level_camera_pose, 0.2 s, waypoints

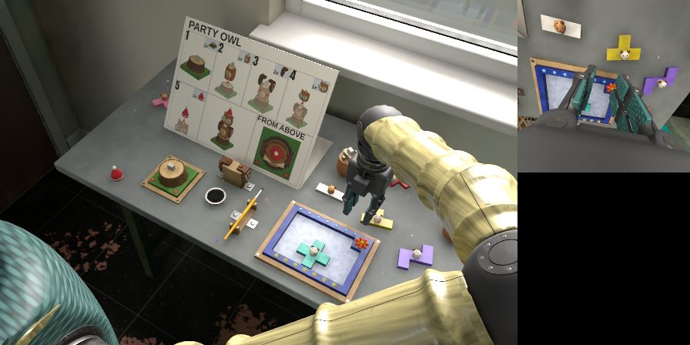R 219 838 615, 0 100 -1, 81 -1 -59, 34. Base. Camera 1709, 0 76 65, 100 0 0
R555710404500600499581499441034 B500500500

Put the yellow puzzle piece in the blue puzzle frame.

R562710410500600499596499471034
